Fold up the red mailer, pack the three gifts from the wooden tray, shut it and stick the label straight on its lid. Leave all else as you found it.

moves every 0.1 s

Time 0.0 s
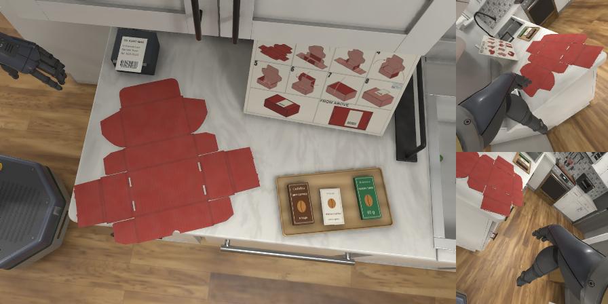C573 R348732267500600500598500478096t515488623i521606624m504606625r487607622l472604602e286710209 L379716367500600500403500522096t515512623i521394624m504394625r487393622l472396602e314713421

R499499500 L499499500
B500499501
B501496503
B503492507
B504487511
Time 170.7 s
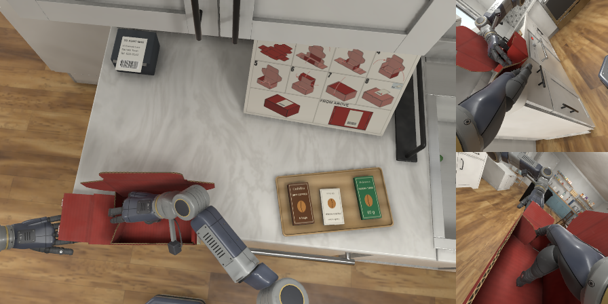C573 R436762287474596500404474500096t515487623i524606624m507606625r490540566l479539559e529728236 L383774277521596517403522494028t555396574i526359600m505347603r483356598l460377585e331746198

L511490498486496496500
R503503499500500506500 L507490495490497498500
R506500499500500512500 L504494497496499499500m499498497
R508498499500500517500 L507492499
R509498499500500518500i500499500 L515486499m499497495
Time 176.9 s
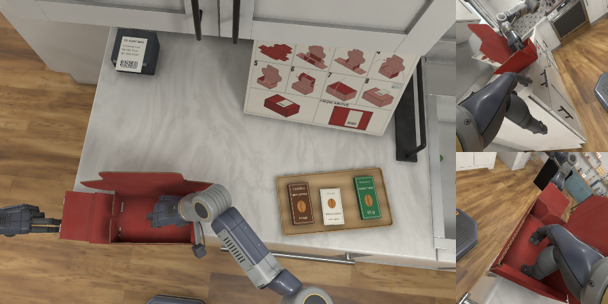C573 R461761285500600500400500500055t515512625i524582625m506582625r490540566l478539560e540717232 L371769281533594503406533492096t515512623i524394624m506393625r490459566l479461560e328740206

R500506499 L508493501506501497500t500486502i500511501m500508500
R500512499 L515487502513502494500t500482502i500516501m500513500
R500514498 L517484503516503492500t500483501m500512500
R500512498 L517485503516503492500t500488500i500512500m500512500
R500509499 L517485503516503492500t500495500i500511500m500512500
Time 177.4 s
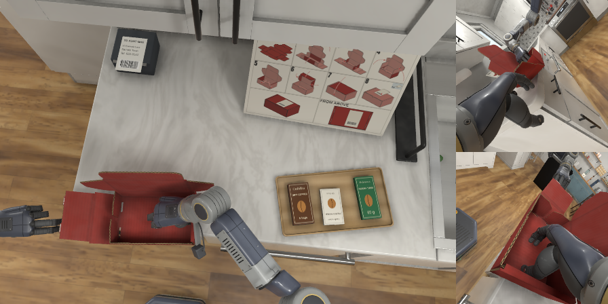C573 R461765285500600500400500501056t515511624i524581625m506582625r490540566l478539560e539720232 L379762284545586523411545506066t515492624i524413625m506409625r490459566l479461560e332745203

R501509499500500500500 L517485504516502492500t500494500i500506500m500512500e509511496
L518486505515502492500i500504500m500505500e509510497
Rm500501501 L520485505515503493500t500499500i500501500m500500501
L525481503512503494500t500492500i499506500m500503500r500500499l500500499
Rt500502500 L530479502509502495500t501482498i499511499m500509498r500500497l501500498
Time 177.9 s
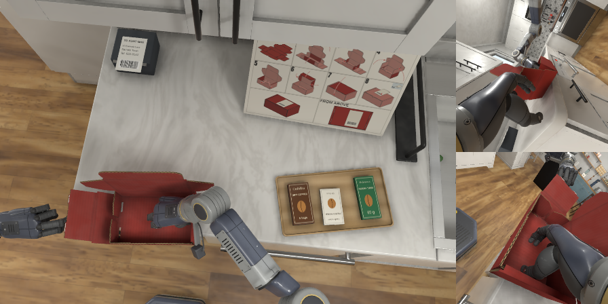C573 R461765285500600500400500501056t515510624i524581625m506581625r490540566l478539560e539720232 L391752286557571542418552523050t515485624i523421625m506419625r490460566l479461559e337751203

Ri500502500 L533479501505501496500t502471494i499515498m500515496l501500497e505504506
Rt500503500 L534481500502501498500t500505500i501496500m500499500r500500501l500500501e502500508
L535485500i501491501m500493502e503500509
L535489500m500489503l500500502e504501510
Rm500502501 L534494499m500493501e505502509
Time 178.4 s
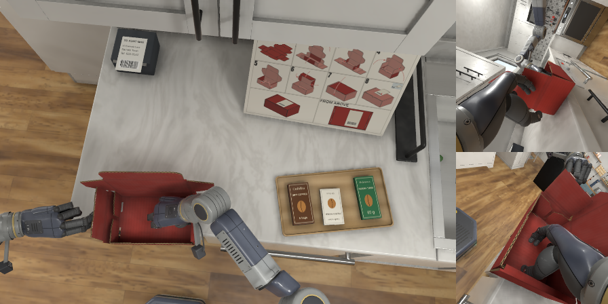C573 R461765285500600500400500501056t515511624i524581625m506581625r490540566l478539560e539720232 L409744287559568543420554526051t515485624i524420625m506419626r490460566l478461560e339752207

Rt500503500i499502500 L533498499e506503508
Rt500504500 L530503500e508504507
Ri499502501 L527507500m500499500e508505505
L525511500m500503500e509506503
Rm499502502 L523513500i500495500e509506502
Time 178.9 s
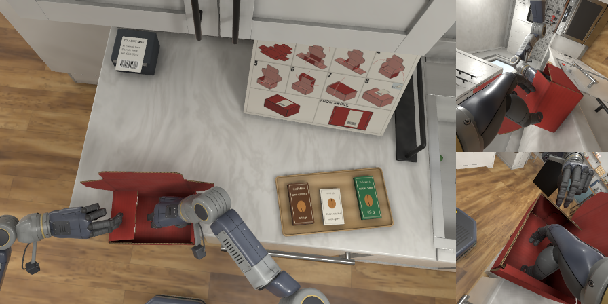C573 R461765285499600500400499501056t515511624i523582626m506582625r490540566l478539560e539720232 L424747286560568543420554526052t515487624i523422625m506418626r490460566l479461560e343754210

L514510500i500495500e506504501
Ri500502500
Rt501504501
Rm500502501
hold
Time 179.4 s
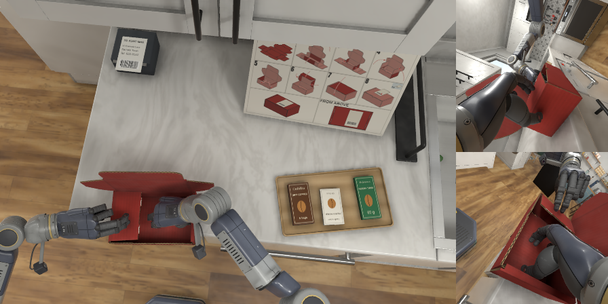C573 R461765285500600501400500501057t515511625i523584626m506582626r490540566l478539560e539720232 L426749286560568543420554526053t515487624i523417625m506419626r490460566l479461560e345755210

Ri501499500 Lt500496500i501504500m500505499
Rt501505500 L502500501500500502500t500495500i501505500
Ri500498500 L504501501500500504500t500495500m500505500
L503503501500498507500t500501500i500505500m500504500
L502506502500496508500i500505500m500504500
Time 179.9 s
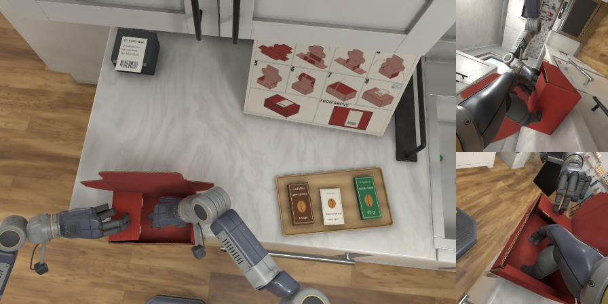C573 R461765285500600501400500501056t515511625i524583626m506582625r490540566l478539560e539720232 L427750287553572544416548524047t515485624i524420625m506426625r490460566l479461560e344753212

Ri500498500 L502508502499495509500m500505500
Ri500498499 L501507502499494510500i500501500m500504500
Ri500497499m500502500 L500506502500494510500i500499500m500504500
L500506502500495510500m500505500e491489507
Rt501505499i500501500 L499506501499495509500e491488508
